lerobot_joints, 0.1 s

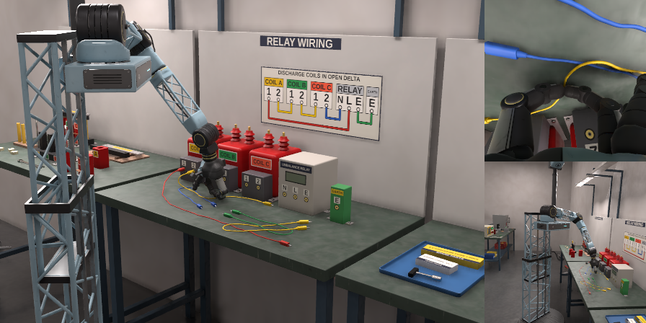R joints -92 94 -37 98 -50 -36 20, 387 513 7, 15 20 -97, -57 82 8, 0, tips 0 -13 159, 30 125 157, 0 6 161, -30 125 157. Torso joints 930. Base. Camera 459 -1898 763, 1 97 -24, 100 -1 0
{"j1.pos": -91.9, "j2.pos": 93.6, "j3.pos": -36.7, "j4.pos": 98.3, "j5.pos": -50.1, "j6.pos": -35.8, "j7.pos": 20.5, "grip.pos": 0, "thumb_x.pos": 0.0, "thumb_y.pos": -12.6, "thumb_z.pos": 158.8, "index_x.pos": 30.3, "index_y.pos": 124.7, "index_z.pos": 156.8, "middle_x.pos": 0.0, "middle_y.pos": 6.3, "middle_z.pos": 160.8, "ring_x.pos": -30.3, "ring_y.pos": 124.6, "ring_z.pos": 156.6, "t1.pos": 929.7, "forward.pos": 0.0, "left.pos": 0.0, "turn_left.pos": 0.0}

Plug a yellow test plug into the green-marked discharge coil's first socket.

{"j1.pos": -91.8, "j2.pos": 93.7, "j3.pos": -36.7, "j4.pos": 98.2, "j5.pos": -50.1, "j6.pos": -35.8, "j7.pos": 20.5, "grip.pos": 0, "thumb_x.pos": 0.0, "thumb_y.pos": -9.6, "thumb_z.pos": 157.8, "index_x.pos": 30.3, "index_y.pos": 124.8, "index_z.pos": 156.7, "middle_x.pos": 0.0, "middle_y.pos": 2.7, "middle_z.pos": 159.6, "ring_x.pos": -30.3, "ring_y.pos": 124.7, "ring_z.pos": 156.6, "t1.pos": 929.7, "forward.pos": 0.0, "left.pos": 0.0, "turn_left.pos": 0.0}
